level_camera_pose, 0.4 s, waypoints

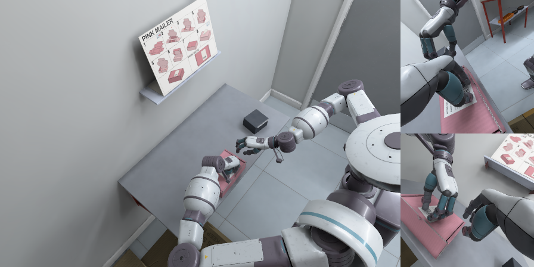R 172 1218 754, -47 87 13, -83 -49 26, 22, tips 19 36 152, 32 80 155, 5 78 155. L 103 1269 648, 1 100 0, -71 0 -70, 26, tips 21 -36 153, 30 -82 154, 6 -83 154. Base. Camera 2212, -4 81 59, 100 5 0
R543804439453587513417451526022t500500500i500500500m500500500 L526817412501600500429500430026t500500500i500500500m500500500 B500500500

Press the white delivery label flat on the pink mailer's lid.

R549800445454588513416452526031t501497502i498504500m501504500 L520814418502600501429502429028t501503501m500499500
